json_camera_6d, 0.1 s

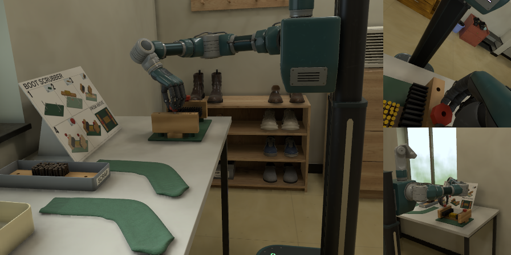R -61 -82 1331, 8 95 30, 88 8 -46, 26, tips 14 24 124, 21 66 125, 4 63 125, -12 59 122, -27 61 110. Base. Camera 1176, -5 -96 -27
{"arm": {"position": [-0.061, -0.082, 1.331], "rotation": [0.465, -0.301, 0.833, 0.882, 0.077, -0.464], "gripper": 0.026, "thumb": [0.014, 0.024, 0.124], "index": [0.021, 0.066, 0.125], "middle": [0.004, 0.063, 0.125], "ring": [-0.012, 0.059, 0.122], "little": [-0.027, 0.061, 0.110]}, "base": [0.000, 0.000, 0.000]}

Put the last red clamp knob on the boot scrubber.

{"arm": {"position": [-0.062, -0.080, 1.332], "rotation": [0.464, -0.300, 0.833, 0.883, 0.076, -0.464], "gripper": 0.011, "thumb": [0.017, 0.041, 0.120], "index": [0.021, 0.052, 0.121], "middle": [0.004, 0.060, 0.125], "ring": [-0.012, 0.059, 0.122], "little": [-0.027, 0.061, 0.110]}, "base": [0.000, 0.000, 0.000]}
